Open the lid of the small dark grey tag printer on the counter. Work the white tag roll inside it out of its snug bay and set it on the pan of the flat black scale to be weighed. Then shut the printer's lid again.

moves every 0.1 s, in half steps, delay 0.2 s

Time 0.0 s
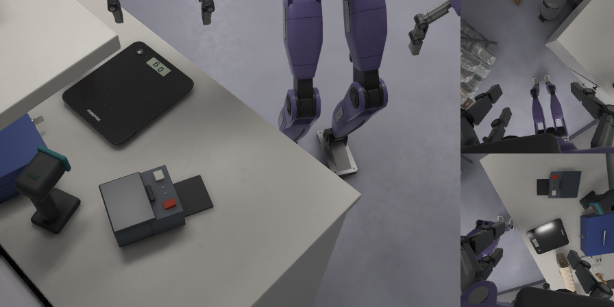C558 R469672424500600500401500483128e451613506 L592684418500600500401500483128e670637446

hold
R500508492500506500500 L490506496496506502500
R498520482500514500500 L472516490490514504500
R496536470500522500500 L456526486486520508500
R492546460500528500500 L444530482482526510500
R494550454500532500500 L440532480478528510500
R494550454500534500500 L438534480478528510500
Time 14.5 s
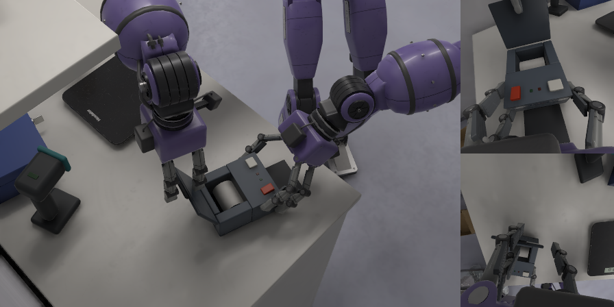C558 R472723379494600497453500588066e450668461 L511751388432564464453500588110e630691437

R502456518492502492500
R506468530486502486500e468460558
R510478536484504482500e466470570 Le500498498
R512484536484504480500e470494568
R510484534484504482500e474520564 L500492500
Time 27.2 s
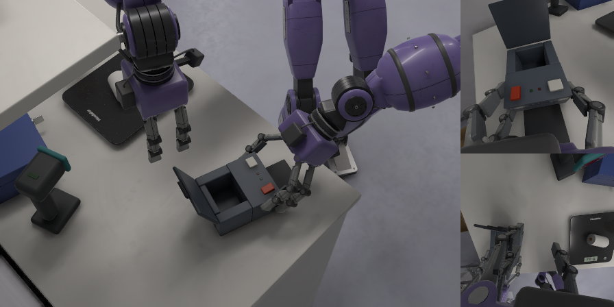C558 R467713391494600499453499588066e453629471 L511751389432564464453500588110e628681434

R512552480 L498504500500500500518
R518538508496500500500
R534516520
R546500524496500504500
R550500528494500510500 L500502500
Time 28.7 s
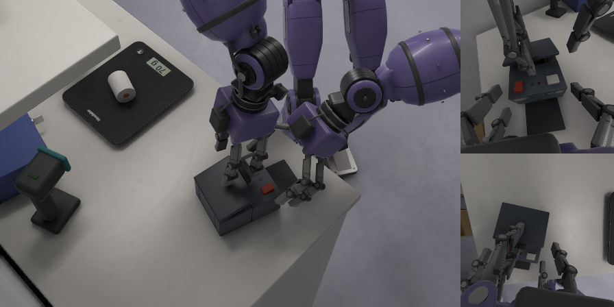C558 R498734392483598491453500589066e472622453 L516746391432564464453500588128e635679434

R516480496506500486500 L540430522
R514480484506500488464 L534426518
R512488474506500490500 L524440512
R510496470504500494460 L516462508
R510504472504500494460 L508484504
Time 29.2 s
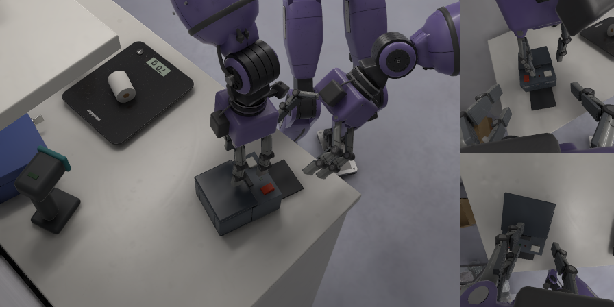C558 R502733392495600497454501589066e470624454 L528729397432564464453500588128e649667435

R510508476502500494470
R506514484
R500520494
R500522500
R500522502
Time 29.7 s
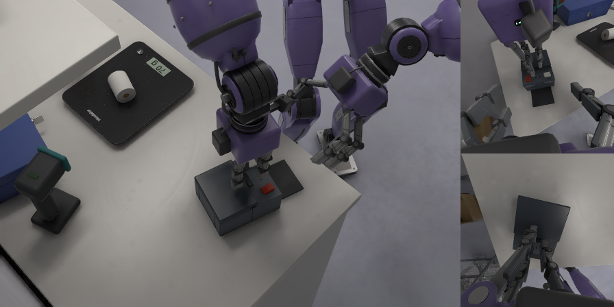C558 R505734385500600500454500589014e474626449 L530724398432564464453500588128e652663436

R500522500
R498526500
hold
R500526498
hold
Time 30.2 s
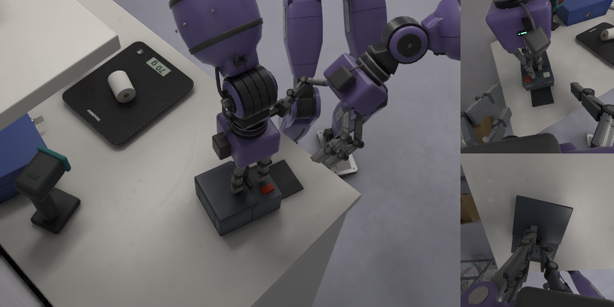C558 R505737386500600500454500589014e476627448 L530723399432564464453500588128e652663436

hold
hold
hold
L498502492
L498502490
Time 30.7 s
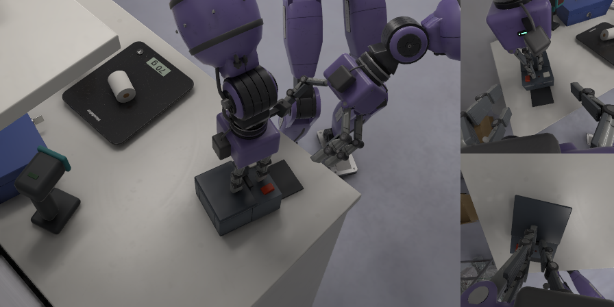C558 R504737386499600500454499589014e476627447 L530723399432564464453500588128e652663436

hold
hold
R502522494498500498513
R502508494
R502494496498500498529
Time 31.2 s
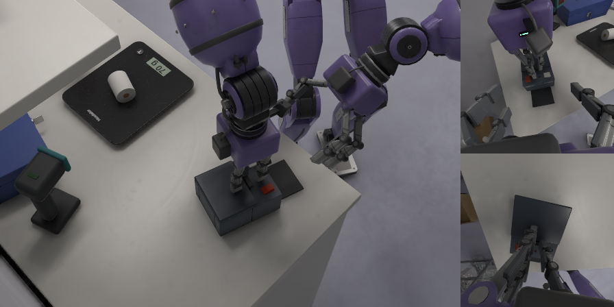C558 R504737386499600501454499589014e476627447 L530723398432564464453500588128e652662436

R498486496
R492480500498500500531
R490480498
R488490494500500500526
R488498490
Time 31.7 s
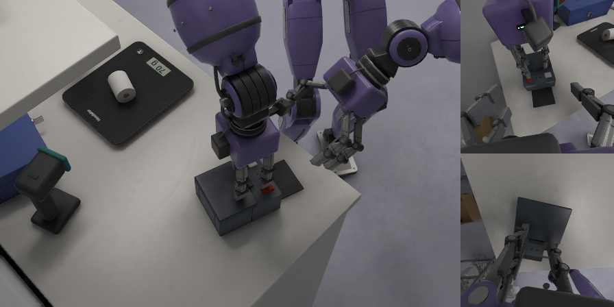C558 R504735385500600500454500589046e474626449 L530724397432564464453500588128e652662436

R486500490500500500527
R486502494
R486502494500500500526
R484502492
R486502490500500500524
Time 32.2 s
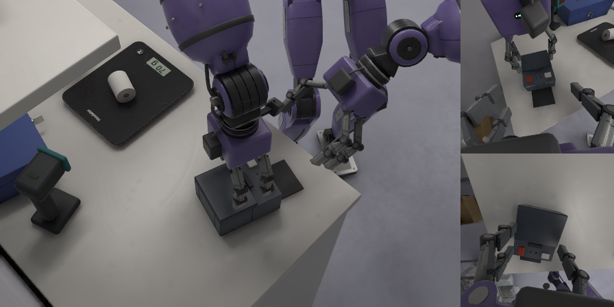C558 R501733383500600500453500588095e474626449 L530723398432564464453500588128e652662436

R486502492
R488502494
hold
hold
R500500498
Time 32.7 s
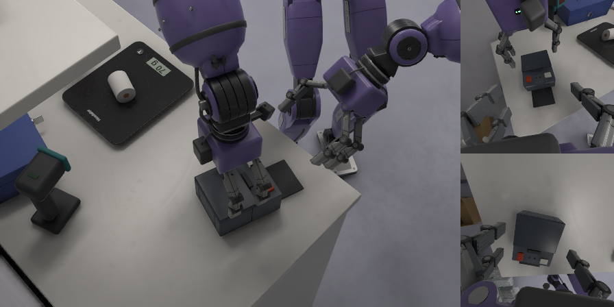C558 R497734381500600500453500588126e473628449 L530724398432564464453500588128e652662436

hold
hold
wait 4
R500514500
R500528500
R500538500
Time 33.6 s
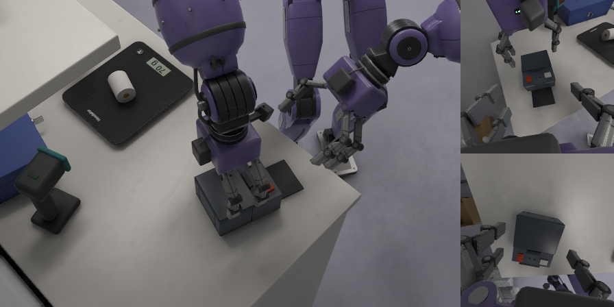C558 R497734381500600500453500588126e473628449 L530724398432564464453500588128e652662436

R500540500500498500500
R500538500
R500536500
R500532500500500500500
R500524500
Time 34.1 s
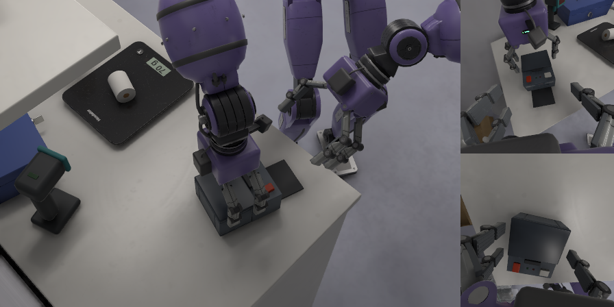C558 R497742381500600500453500588126e476631446 L530724398432564464453500588128e652662436

R500514500
R500504500
hold
R500500500500500500471
R500500500
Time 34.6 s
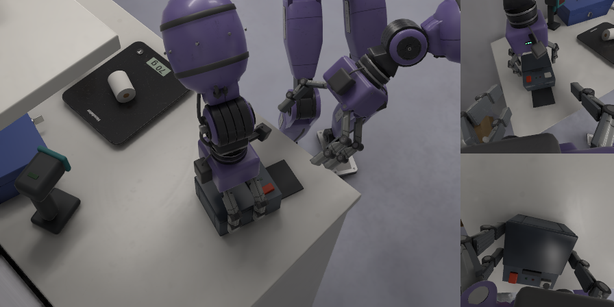C558 R497748381500600500453500588126e477634444 L530724398432564464453500588128e652662436

hold
hold
hold
hold
hold
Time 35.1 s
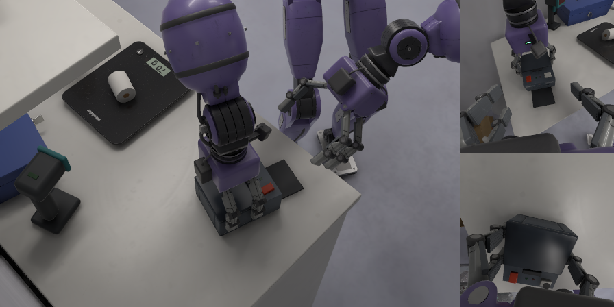C558 R497748381500600500453500588110e477634444 L530724398432564464453500588128e652662436

hold
R498482500
R492464500
R466456494500502498500
R430464490500506500500
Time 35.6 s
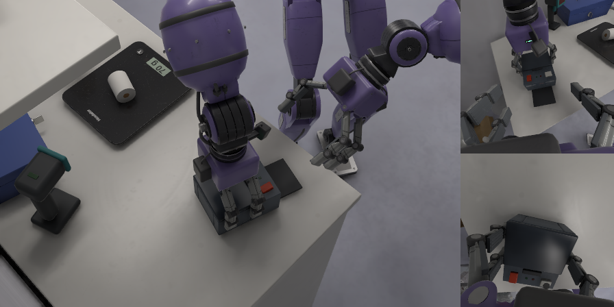C558 R496747381499600500453500588109e477633444 L530724398432564464453500588128e652663436

R406480486500508498500
R396492486500506498500
R394496486500506500500 L500502500
R396496486500508502500
R398498486500508500500
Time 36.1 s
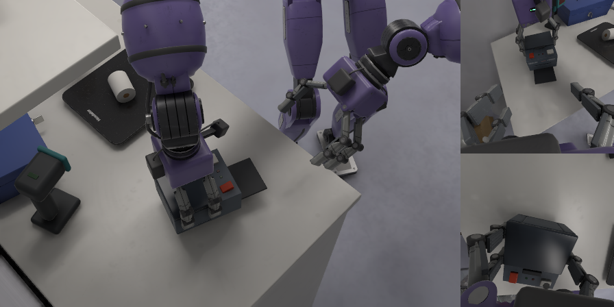C558 R474741378500600500457500590109e470634449 L530724398432564464453500588128e652662436

R406502486498506500500
R432516490
R464530494500502502500
R488530498
R498524500500502500515
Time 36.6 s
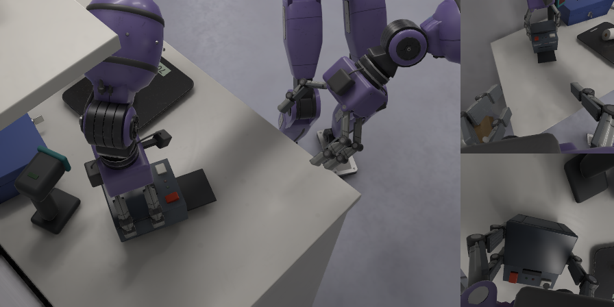C558 R451744375500600500462500592109e469642448 L529724398432564464453500588128e652663436

R500510500
R500502502
hold
hold
hold
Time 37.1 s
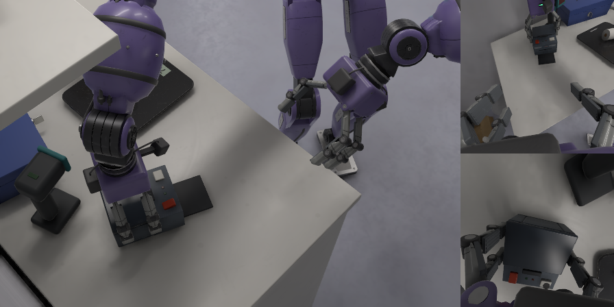C558 R450748374500600500463500593123e470647446 L530724398432564464453500588128e652663436

hold
hold
R500484500
R502464500
R502440502
R508426506
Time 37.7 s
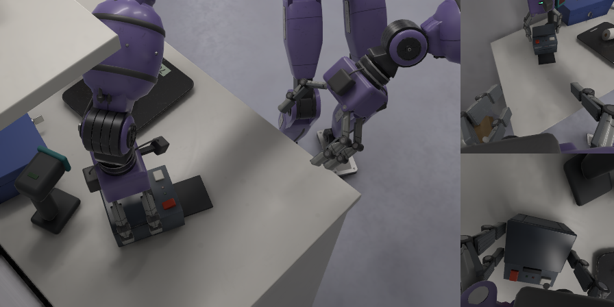C558 R450746374500600500463500593125e470646446 L530724398432564464453500588128e652663436

R528424512
R552432520
R560444524
R558454524
R542468518
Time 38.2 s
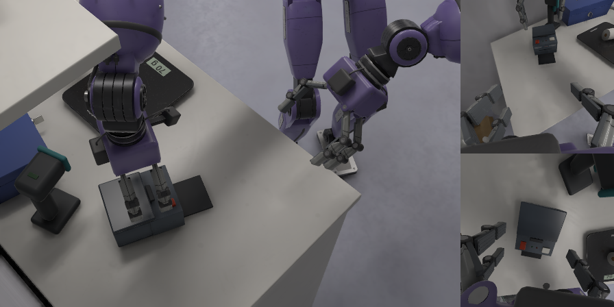C558 R458727377500600499463500593124e465634454 L530724398432564464453500588128e652663436

R528480512
R514492506
hold
hold
R500500500
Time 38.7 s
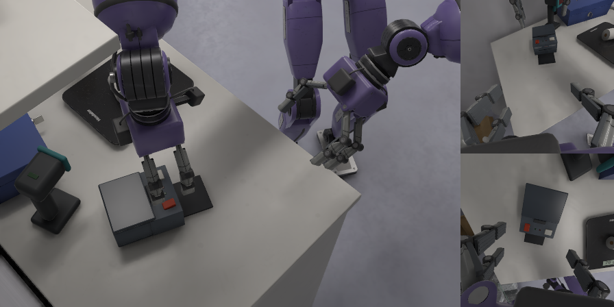C558 R466721381500600500463500593124e461629460 L530724398432564464453500588128e652663436

hold
hold
hold
hold
hold
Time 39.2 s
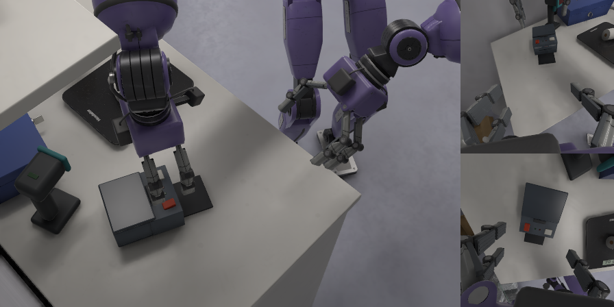C558 R466721381500600500463500593124e462629460 L530724398432564464453500588128e652663436

hold
hold
hold
hold
hold
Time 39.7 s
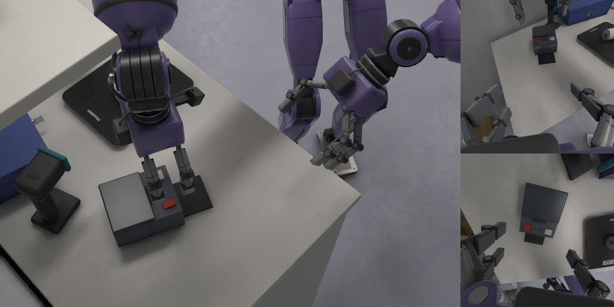C558 R466721381500600500463500593124e462629459 L530724398432564464453500588128e652663436

done
